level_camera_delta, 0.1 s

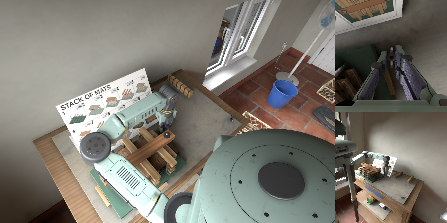R 69 840 605, 0 100 0, 89 0 46, 15. Base. Camera 891, 8 76 65, 99 -11 0

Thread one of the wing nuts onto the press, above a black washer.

R493451489500485499485 B500500500
